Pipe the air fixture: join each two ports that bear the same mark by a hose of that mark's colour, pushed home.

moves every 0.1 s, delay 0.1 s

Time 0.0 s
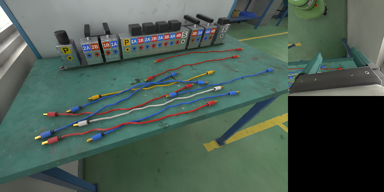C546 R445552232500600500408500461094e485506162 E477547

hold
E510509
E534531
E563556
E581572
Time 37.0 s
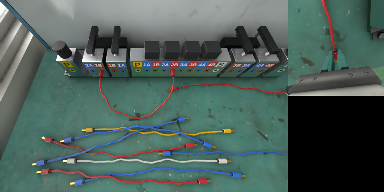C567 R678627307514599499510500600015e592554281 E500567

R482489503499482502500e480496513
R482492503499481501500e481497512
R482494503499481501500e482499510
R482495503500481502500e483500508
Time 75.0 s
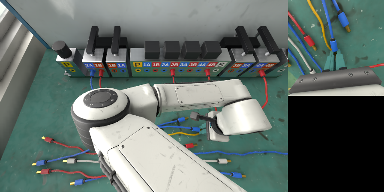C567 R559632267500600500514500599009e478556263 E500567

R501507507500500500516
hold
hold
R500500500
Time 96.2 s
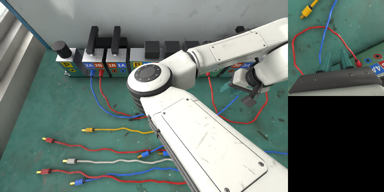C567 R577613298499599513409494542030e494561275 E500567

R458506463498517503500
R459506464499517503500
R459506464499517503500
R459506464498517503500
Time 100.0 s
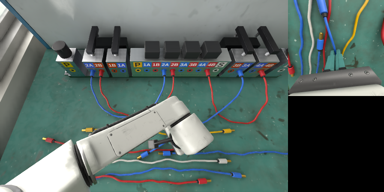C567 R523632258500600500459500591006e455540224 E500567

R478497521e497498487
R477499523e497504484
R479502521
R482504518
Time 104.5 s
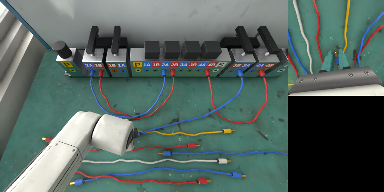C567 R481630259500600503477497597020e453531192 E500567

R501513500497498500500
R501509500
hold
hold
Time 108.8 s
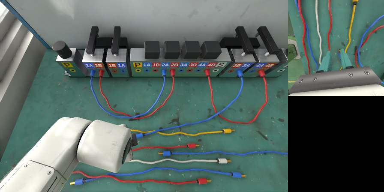C567 R482615254499599510477490597030e456518179 E500567

R526497507518505502500
R522504507516504501500
R516507506511503501500
R509506504506501501500
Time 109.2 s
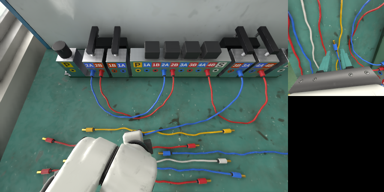C567 R491615256498595532483468593030e460525170 E500567

hold
hold
hold
R500507501499498502497
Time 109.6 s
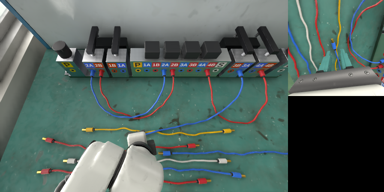C567 R492616257498594534483466593030e460527169 E500567

R500515503499497504497
R500521505499495506500
R500524505498494507500
R500524506498495506500
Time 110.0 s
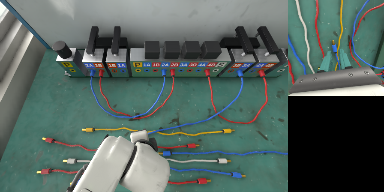C567 R492624258488594532480467592027e459538174 E500567

R500522506499497505500
R500517504500498503500
R500512503
R499507502
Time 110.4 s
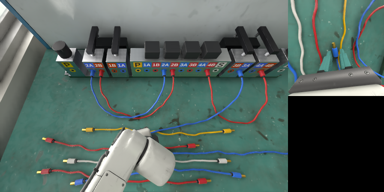C567 R492632260483594530478466592027e460546178 E500567

hold
hold
R501499500500500500473
hold
hold
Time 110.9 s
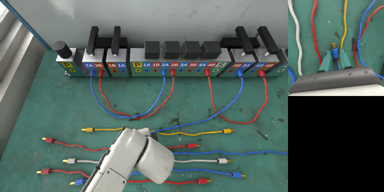C567 R492633261483594530478466592023e460547178 E500567

hold
hold
hold
R500498499
R502487497499501500500
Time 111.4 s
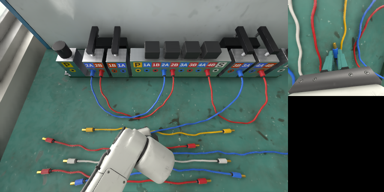C567 R492632261483594530478466592015e460547178 E500567

R505476497499504501500
R510477504497509502500
R515484513496515503500
R518489519495518503500
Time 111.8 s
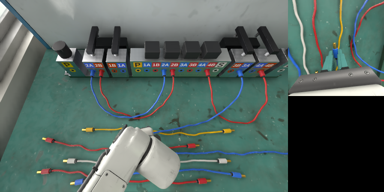C567 R495625261484594529487469594015e456540185 E500567

R517491521495518504500
R517493521495518503500
R517493521495518503500
R517493521496518503500
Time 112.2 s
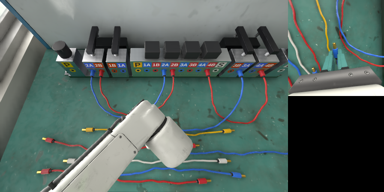C567 R502621270487596526515476596015e453535204 E500567

R517493521496518503500e500495539
R517493521496518503500e502501534
R517493521496518502500e505508529
R517493521496518502500e505510526
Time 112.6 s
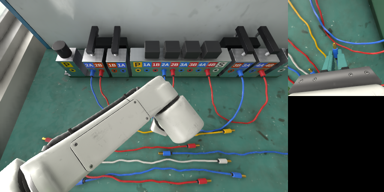C567 R509618279489597523540483590015e454535219 E500567

R517493520496518502500e506511525
R518493520497519502500e507506527
R517493521497519502500e508504528
R517493521497518502500e509507527
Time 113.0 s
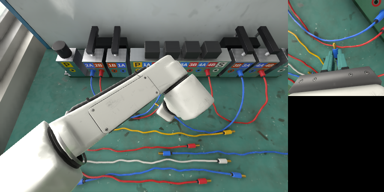C567 R517615288492598520564489576015e456538231 E500567

R517493520497518502500e509503527
R517493520497519502500e510495530
R517493521497519501500e510492529
R517493521497518501500e511493528
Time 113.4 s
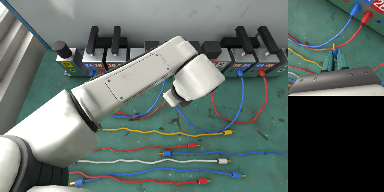C567 R524612296494598517582495556015e460537243 E500567

R517493521497518501500e512501525
R517492521497519501500e512509521
R517493521497519501500
R517494521498519501500
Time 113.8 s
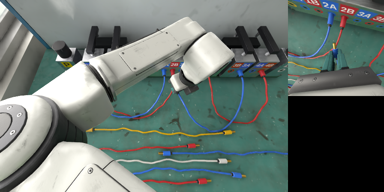C567 R531609305497599514595498532015e466538253 E500567

R517496522498518501500
R516503524498517500500
R514512525498516500500
R509519521499511500500
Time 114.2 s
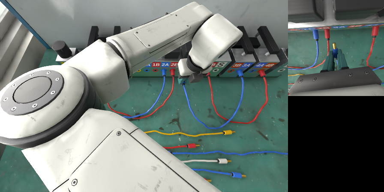C567 R538609315499599511600500507015e472538263 E500567

R504520514
R501513507
hold
R500500500
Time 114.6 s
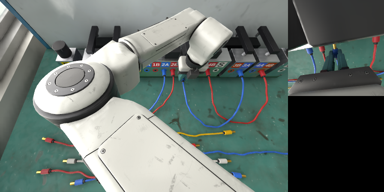C567 R540616321500599510600500500015e475542266 E500567

hold
hold
R500500503
R500500506
R500500508
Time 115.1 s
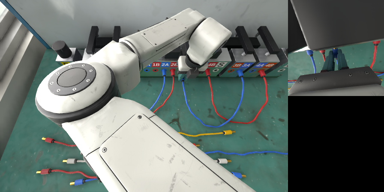C567 R540616322500599510600500500015e476542266 E500567

R500499509
R500499509
R500499512
R500500515504501500500
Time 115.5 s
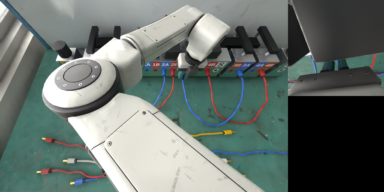C567 R540616325500600509600500500015e477542268 E500567

R500500515505500500500
R500499514505500500500
R500498517506500500500
hold
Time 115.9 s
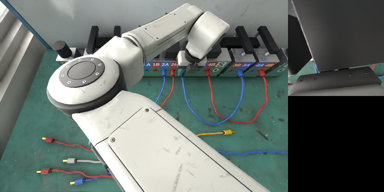C567 R540616328500599512600500500015e478542269 E500567

R500498512
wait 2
R500499506502500500500
R500500500499500500512
R500500499
R500501499499500500500
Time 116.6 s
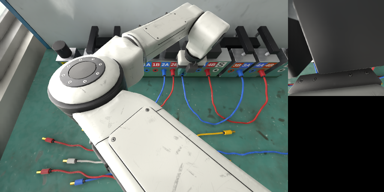C567 R540616327500599511600500500015e478542269 E500567

hold
R500498499500500500503
R499488497500498499500e496491498
R498478494500495499500
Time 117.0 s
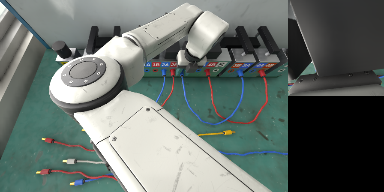C567 R540615327500599510600500500030e477541268 E500567

R497479492500489500500
R496486491500483500500
R494492492500480499500
R493496492500480499500
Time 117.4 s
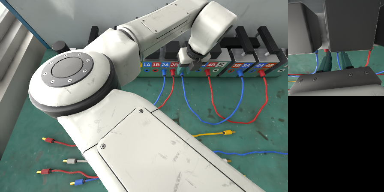C567 R538608324499599510598499519030e475538266 E500567

R494499492499480499500
R495500493499480499500
R494500493500480499500e496500495
R494500493500480499500
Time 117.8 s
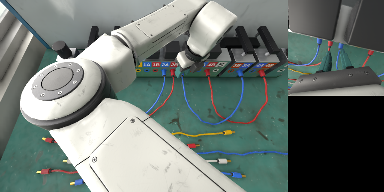C567 R536608321498600509588498547030e473539263 E500567

R494499494500481499500
R495500494500481499500
R494500493500480500500
R494500493500480500500
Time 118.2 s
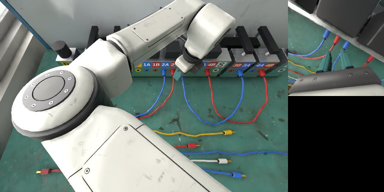C567 R533608318497600508572497570030e471541261 E500567

R494500494500480500500
R494501493500480499500
R494501493501480499500
R494500493501480500500
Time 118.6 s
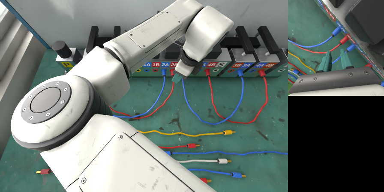C567 R530608315495600507548496588030e470543258 E500567

R494500494501481500500
R494500494500481500500e497502495
R494500493500480500500e497501495
R495500493501480500500
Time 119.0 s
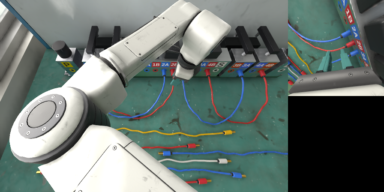C567 R528608313493600507521495598030e468544256 E500567

R495500493501480499500
R494500494501480500500
R493500494501480500500
R494500493501481500500
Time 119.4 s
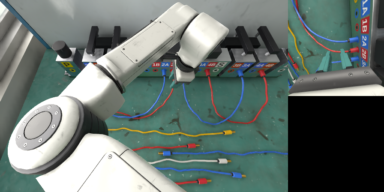C567 R525608310491599506492493599030e467547252 E500567

R495500493501481500500
R494500493501480500500
R494500493501480500500
R494500493502480500500
